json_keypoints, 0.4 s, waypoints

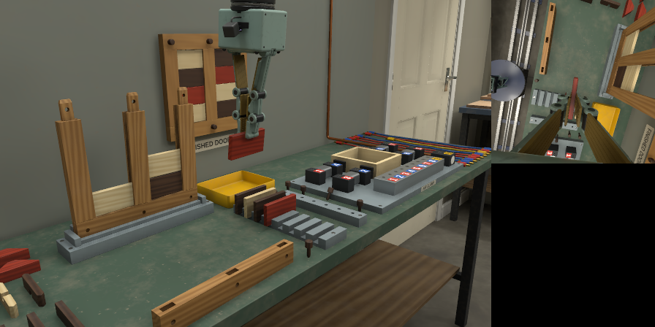R 730 198 241, 8 2 -100, 99 9 8, 11. Base. Camera 87 803 412, 71 -65 -28, -69 -73 -3
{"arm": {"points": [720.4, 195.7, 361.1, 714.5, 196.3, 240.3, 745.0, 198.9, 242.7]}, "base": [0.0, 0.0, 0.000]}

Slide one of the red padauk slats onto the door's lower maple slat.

{"arm": {"points": [794.9, 295.5, 437.3, 803.3, 301.2, 317.3, 822.9, 303.6, 320.5]}}
